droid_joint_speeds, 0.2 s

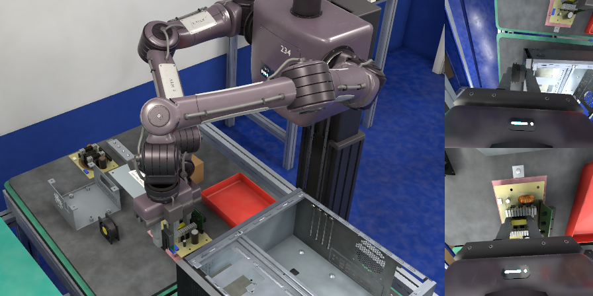R joints 93 -3 -116 76 -65 9 76, 471 52 56, 0 -1 -100, -100 -7 0, 33. L joints 119 21 -132 60 -78 38 36, 620 254 275, 0 0 -100, -100 -7 0, 28. Torso joints 750. Base. Camera 1034 1040 1183, -46 -65 -61, -83 56 2

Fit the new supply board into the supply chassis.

[0.19, 0.10, 0.15, 0.16, -0.17, 0.09, 0.03, 0.85, 0.00, 0.00, 0.01, 0.01, 0.00, -0.01, 0.01, 0.85, 0.000, 0.000, 0.000, 0.00]
